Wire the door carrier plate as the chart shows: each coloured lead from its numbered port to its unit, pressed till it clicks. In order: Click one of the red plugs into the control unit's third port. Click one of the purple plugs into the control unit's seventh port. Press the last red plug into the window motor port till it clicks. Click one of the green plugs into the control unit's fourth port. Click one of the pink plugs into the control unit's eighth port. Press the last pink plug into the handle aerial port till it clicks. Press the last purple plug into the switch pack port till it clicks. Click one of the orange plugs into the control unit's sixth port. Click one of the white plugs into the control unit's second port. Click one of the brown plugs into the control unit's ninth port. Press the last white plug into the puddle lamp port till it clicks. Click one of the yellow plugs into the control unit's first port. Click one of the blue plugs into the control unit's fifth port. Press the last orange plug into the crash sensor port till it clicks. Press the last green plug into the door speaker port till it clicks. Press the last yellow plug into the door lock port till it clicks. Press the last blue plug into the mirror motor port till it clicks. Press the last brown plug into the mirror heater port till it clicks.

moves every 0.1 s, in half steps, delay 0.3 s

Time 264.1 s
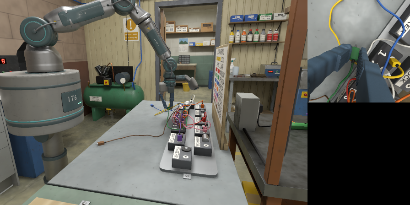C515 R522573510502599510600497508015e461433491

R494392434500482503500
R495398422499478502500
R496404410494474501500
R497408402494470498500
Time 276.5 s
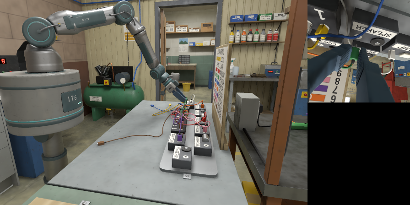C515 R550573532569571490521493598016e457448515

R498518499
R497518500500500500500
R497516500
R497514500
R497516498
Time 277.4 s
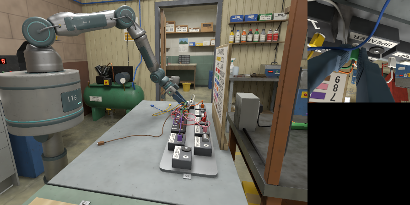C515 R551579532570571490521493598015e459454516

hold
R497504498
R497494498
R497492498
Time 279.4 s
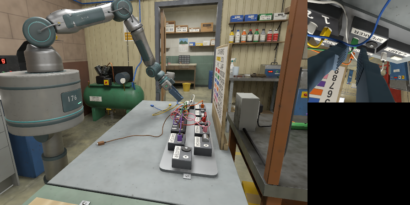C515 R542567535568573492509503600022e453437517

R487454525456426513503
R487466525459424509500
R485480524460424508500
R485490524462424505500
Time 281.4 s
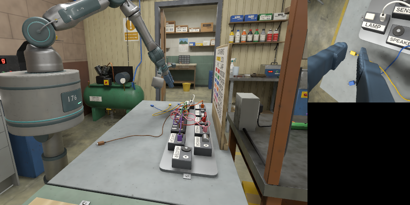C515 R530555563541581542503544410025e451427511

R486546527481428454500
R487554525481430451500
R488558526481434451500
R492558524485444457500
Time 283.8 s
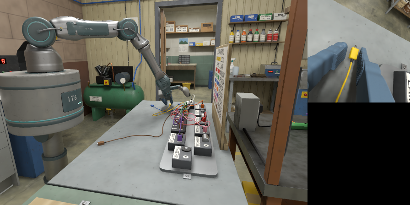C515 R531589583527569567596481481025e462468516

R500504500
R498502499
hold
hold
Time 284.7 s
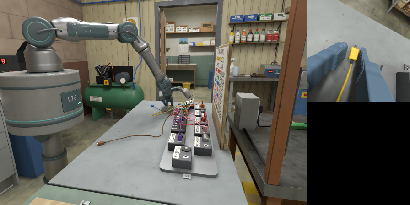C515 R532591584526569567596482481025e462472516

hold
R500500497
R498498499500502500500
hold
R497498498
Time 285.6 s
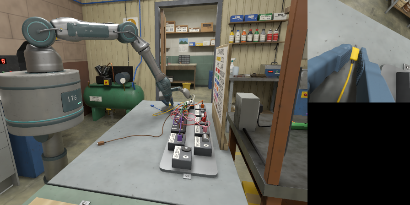C515 R532591584527569567596481480015e462472516

R492458474500512507500
R487450453498524513500
R480452426496540522500
R475458405494554528500
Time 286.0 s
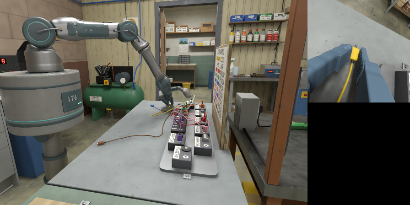C515 R532588582528570566596482479015e461466515

R473464391495562531500
R470468384495566531500
R468470380495568531500
R468468380494570528500
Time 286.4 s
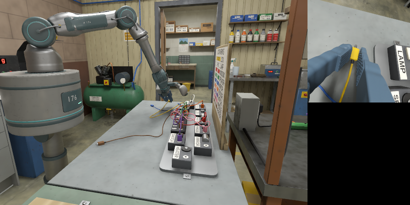C515 R528580566536576554586496449015e459447511

R468468380494570528500
R467470382497570528500
R468470380502572524500
R467468379506576522500
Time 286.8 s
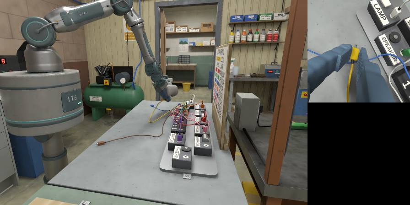C515 R523573541541585533550510414015e456432504

R467468379502576528500
R469470386498576533500
R484470407507578528500
R505472429519580519500
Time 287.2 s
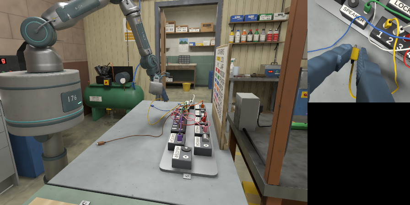C515 R516567517538591515497517402015e453421495

R533472455527582514500
R556476477532582514500
R574476494538580513500
R582476503543578512500
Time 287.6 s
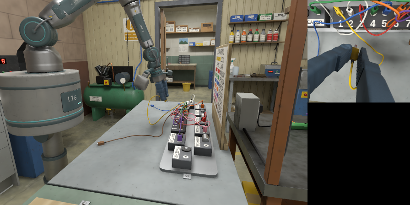C515 R515561499526596505441520422015e452417486

R585480505551576515500
R587490506557574514500
R594506507562570513500
R600522506565566513500
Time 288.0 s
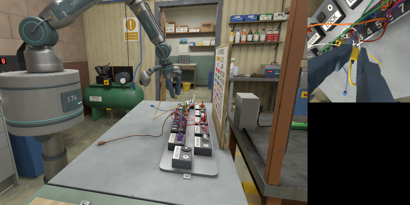C515 R531557498522596518407526476015e457424480

R601536504565560513500
R592544500561552508500
R570550496548538503500
R546548491531524498500
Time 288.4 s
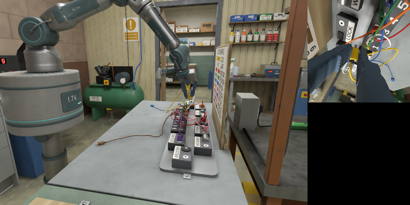C515 R552560500527585546407511534015e466443470

R521538491517512497500
R506528492
R496514495
hold
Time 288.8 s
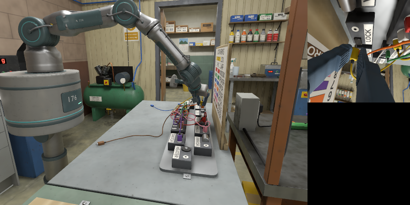C515 R566570499537569562417494556015e471463464

hold
hold
hold
hold
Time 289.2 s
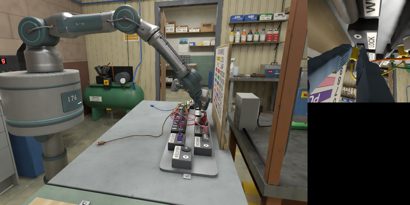C515 R566573498538568562418494557015e471465464

R497506500499500502500
R497514500
R497518500497500500500
R497516500498500499500
R496516499
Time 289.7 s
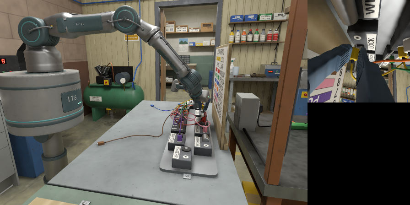C515 R566575498537569562418494557015e471467464

R496516499
R497516500
R497520500
R496524502
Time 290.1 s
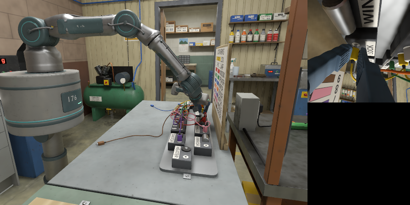C515 R566578498538569562418494557015e471470464

R496528502
R498522503
R496520502
R497508500
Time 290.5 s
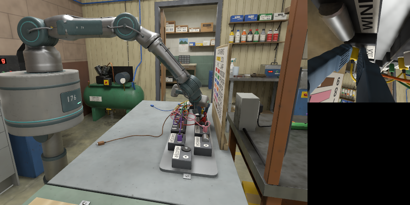C515 R566580498538568562418495556015e471473464

R498498499
R498496499
hold
hold
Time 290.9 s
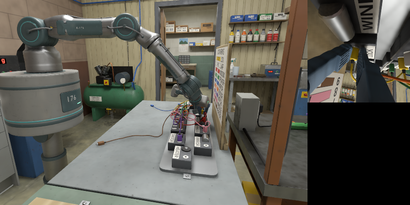C515 R566580498538569562418494556015e471472464

R496496499
hold
hold
hold
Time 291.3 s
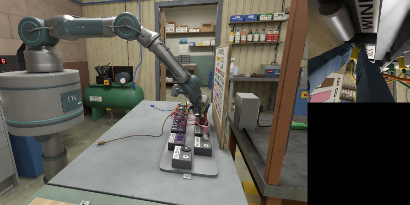C515 R566580498538569562418494557015e471471464

R496496499500500500510
R496496499500500500506
hold
hold
hold
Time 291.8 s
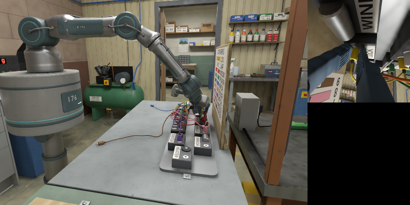C515 R566580498538569561418495557015e471471464

hold
R497494498
R495488494
R491476486502500501500
R480460476502502504500
R472438474506506509500
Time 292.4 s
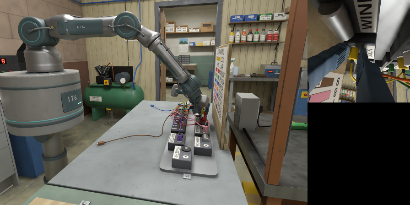C515 R566580498538569561418494557021e471470464

R462416487515516521500
R455404511523526536503
R447408546530534554500
R440424575533536566500
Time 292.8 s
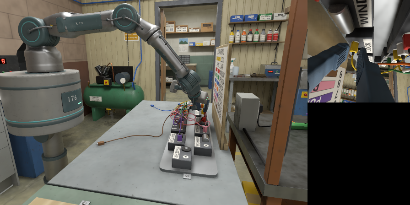C515 R562570494537569562420489559021e469457461

R429450597532534575500
R421474608528532577500
R415492616521530580500
R413500620515528581500
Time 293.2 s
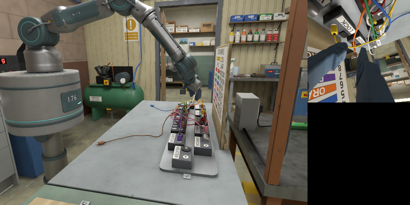C515 R551553505526567569450448569024e466442466

R413504620511526580503
R411510618505524581503
R412512614499522579503
R415520609493522577500
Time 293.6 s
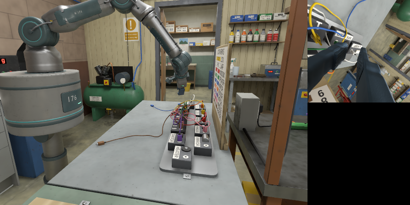C515 R534552529503566575505425566024e466442479

R421534601487524575500
R430552590483524574500
R441572574480524572500
R452586556478524563500
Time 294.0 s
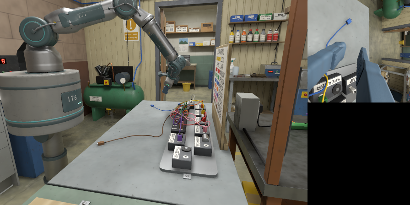C515 R516556553479562575556444562027e466449494

R463586545480520547500
R471570533486514529500
R479548522494508515500
R489526512
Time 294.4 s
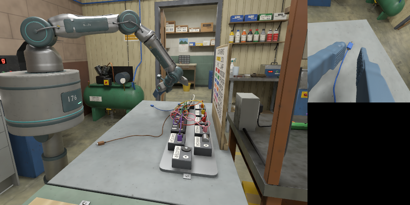C515 R505573568461558571583489555027e466470503

R495510504
hold
hold
hold
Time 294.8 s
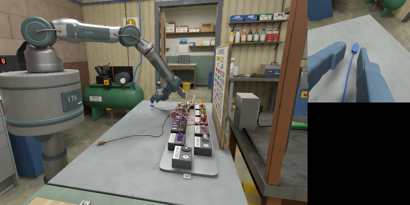C515 R502582573458557570586501551027e466478506

R490504510500502500500
R482514524500504500500
R476520532498506499500
R478520531500506497500
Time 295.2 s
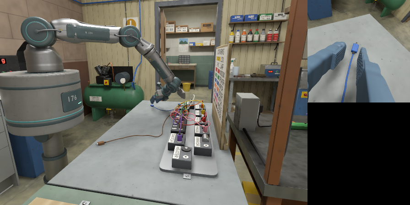C515 R502583574459557571586500550027e466478506

R485518524501506498500
R491518513
R495512506
R492514507
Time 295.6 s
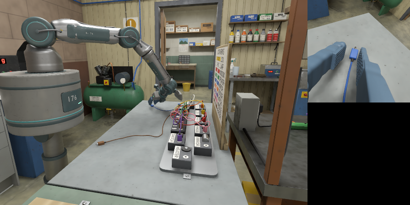C515 R498588580462558572588500547027e464479510

R495508506
R496502502
R496500499
hold
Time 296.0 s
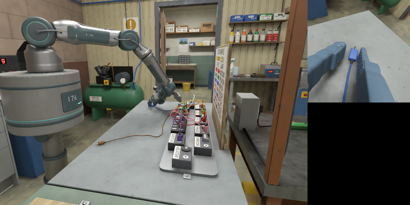C515 R497591582462558572589500546027e463482511

hold
R496500499500500500473
hold
hold
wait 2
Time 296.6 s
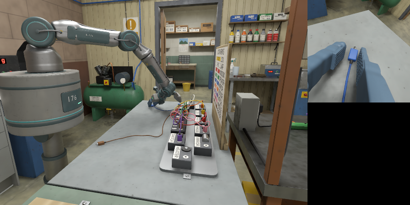C515 R497591582462557573589500546027e463483511

hold
hold
hold
R497492498
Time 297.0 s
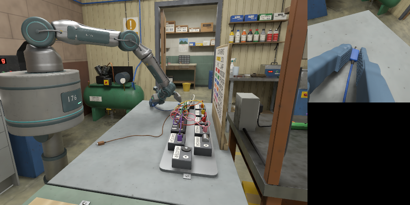C515 R497591582462557573589500546015e463483511

R498480496
R501460488
R504444478501500496500
R506426465501498491500
R507410453502498487500
R509400440504496481500
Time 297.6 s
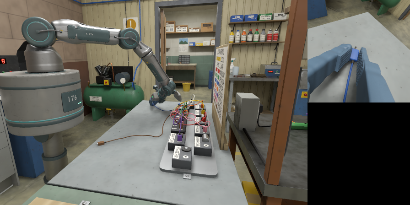C515 R498586581463558573589499546015e464475510

R510394428505496476500
R515394419506494472500
R516394413505494466500
R520398408504494461500
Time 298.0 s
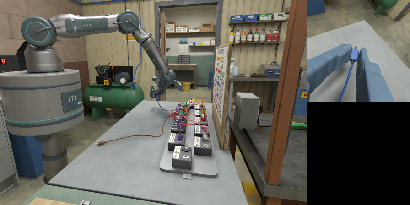C515 R500568570470560574588487547015e464451503

R521402404503492458500
R524406399501492454500
R527408396498492452500
R526408393495490449500
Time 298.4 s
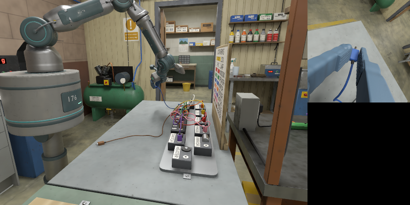C515 R504547552484564575580463548015e458427490

R526412393491490449500
R526418390487492446500
R525426384484492447500
R524436379481490449500
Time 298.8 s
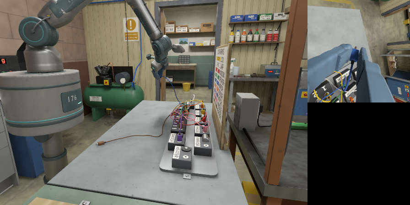C515 R510528530503567574558439553015e446408477

R525444374478490452500
R525454370474492454500
R522462368470492456500
R520466371468492459500
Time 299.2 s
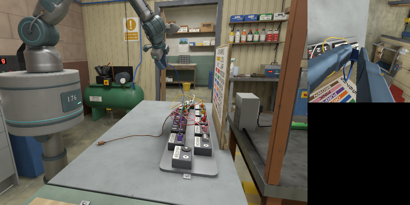C515 R515514506525570567529429564015e434397466

R518470377467492464500
R516474393471494469500
R515478412473494476500
R510482438480496483500
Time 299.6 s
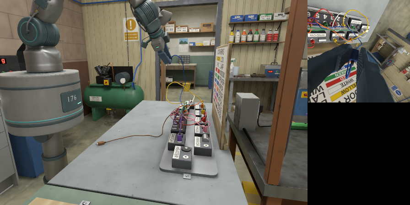C515 R519506479544572554503439579015e425391458

R507488460485498489500
R503492482
R499496494497500498500
hold
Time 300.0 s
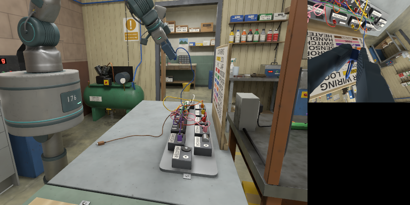C515 R522502462553572544491453588015e422390455

hold
hold
hold
R498498503
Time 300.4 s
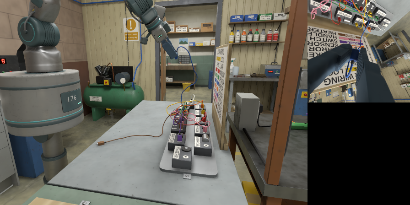C515 R522502461554573542491455589015e422390455

hold
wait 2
R503506490498500499500
R509516474495498496500
R515530452491498496500
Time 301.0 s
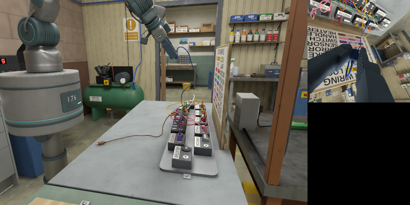C515 R522502461554573542490455589015e422390455

R521544434488498496500
R528556417485498494500
R533566408480496493500
R534574406479494492500
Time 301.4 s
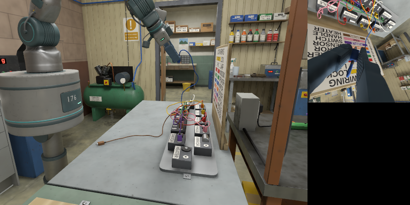C515 R526508452555574539488461591015e427394451

R532578412478494494500
R532584422479494495500
R533588430479492495500
R532590439482490494500
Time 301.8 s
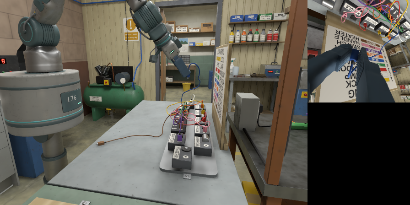C515 R534524432557576531482474595015e437406440

R528588444482492494500
R524584450484492495500
R519578460485494497500
R517572470490494497500
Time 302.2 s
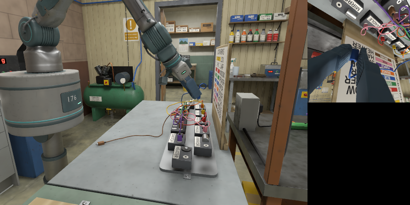C515 R541543418557578525475488596015e447422432

R512568477491496499500
R510564480493498500500
R506558485496498499500
R504548491
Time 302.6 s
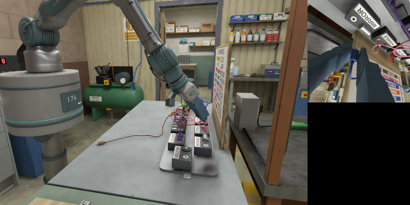C515 R545560411557579522469495595015e453437427

R502538494498500499500
R500524497
R497514500
R499504502
